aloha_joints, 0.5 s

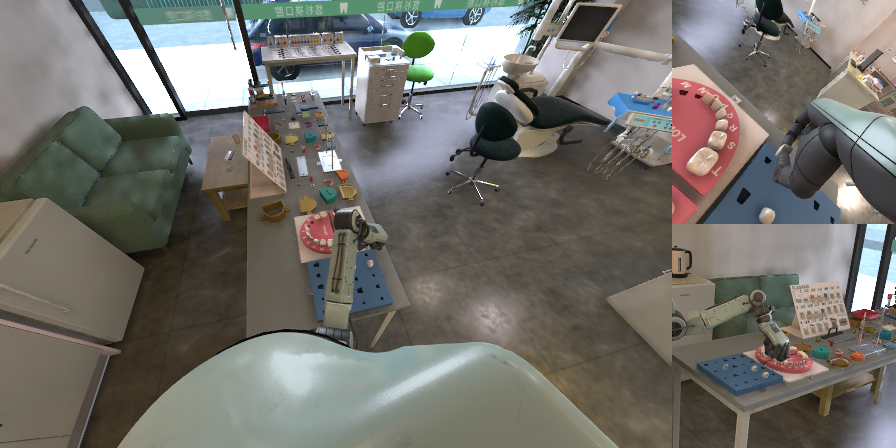R joints 42 16 99 -28 -95 52, 429 -429 64, 2 6 -100, -20 -98 -6, 1, tips 22 41 129, 25 68 130, 8 54 76, -13 51 67. Torso joints 739. Base. Head -35 52. Camera 92 -43 835, 51 -35 -78, -57 -82 0
[0.738, 0.274, 1.720, -0.490, -1.651, 0.907, 0.01, 0.022, 0.041, 0.129, 0.025, 0.068, 0.130, 0.008, 0.054, 0.076, -0.013, 0.051, 0.067, 0.739, 0.000, 0.000, 0.000, -0.604, 0.900]

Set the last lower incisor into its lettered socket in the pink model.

[0.699, 0.516, 1.357, -0.429, -1.513, 0.890, 0.00, 0.023, 0.046, 0.127, 0.025, 0.064, 0.128, 0.008, 0.053, 0.077, -0.013, 0.051, 0.067, 0.739, 0.000, 0.000, 0.000, -0.602, 0.900]
